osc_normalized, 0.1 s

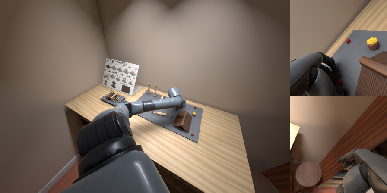R 540 -275 1139, 0 0 -100, 100 0 0, 96, tips 17 -13 122, 29 106 123, 6 107 125, -18 107 121. L 627 426 807, 0 0 -100, -99 -17 0, 7, tips 17 -28 107, 25 -59 108, 6 -44 73, -13 -40 65. Base. Head 60 39. Camera 93 74 1399, 39 67 -63, 87 -50 0

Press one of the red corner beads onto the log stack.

[0.000, 0.000, 0.000, 0.000, 0.000, 0.000, -1.00, 0.000, 0.000, 0.000, 0.000, 0.000, 0.000, 0.000, 0.000, 0.000, 0.000, 0.000, 0.000, 0.000, 0.000, 0.000, 0.000, 0.000, 0.000, 0.96, 0.000, 0.000, 0.000, 0.000, 0.009, -0.001, 0.000, 0.000, 0.000, 0.000, 0.000, 0.000, 0.000, 0.000, 0.000, 0.000, 0.000]
